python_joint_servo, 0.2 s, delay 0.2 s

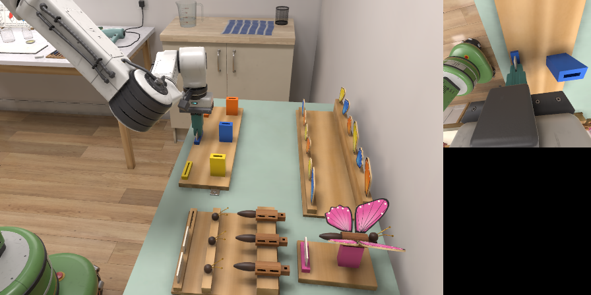R joints 33 53 -117 116 45 -86 10, 660 203 45, 0 0 -100, 99 -12 0, 2. Torso joints 604. Base. Camera 759 -764 638, -2 83 -56, 100 2 -2
arm.servo_j([0.581, 0.920, -2.046, 2.020, 0.784, -1.504, 0.174])
arm.gripper.move(0.002)
torso.move(0.604)
base.move(0.000, 0.000, 0.000)

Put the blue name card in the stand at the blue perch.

arm.servo_j([0.579, 0.918, -2.048, 2.016, 0.784, -1.503, 0.174])
arm.gripper.move(0.013)
